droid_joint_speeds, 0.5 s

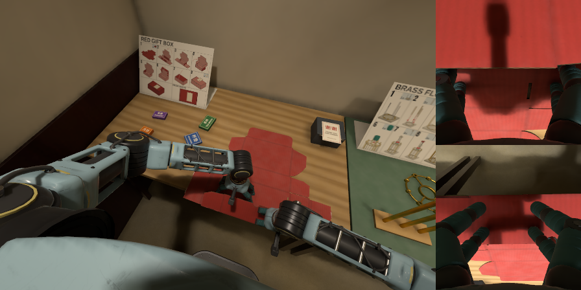R joints 36 40 -85 117 27 -80 -10, 325 -98 808, 21 0 -98, -2 100 0, 52, tips 19 -34 131, 19 34 131, -19 35 131, -19 -34 131. L joints 50 22 -90 85 52 -73 -20, 398 53 774, 1 0 -100, -1 100 0, 112, tips 19 66 131, 19 -67 131, -19 -67 131, -19 66 131. Torso joints 782. Base. Head 20 54. Camera 118 24 1473, 55 20 -81, 34 -94 0

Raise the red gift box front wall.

[-0.06, 0.04, -0.07, 0.13, -0.22, -0.04, 0.12, 0.31, 0.000, -0.036, 0.000, 0.000, 0.035, 0.000, 0.000, 0.041, -0.003, 0.000, -0.036, 0.000, 0.00, 0.00, 0.00, 0.00, 0.00, 0.00, 0.00, 0.09, 0.000, 0.000, 0.000, 0.000, 0.002, -0.001, 0.000, 0.000, 0.000, 0.000, 0.000, 0.000, 0.000, 0.000, 0.000, 0.000, 0.00, 0.00]
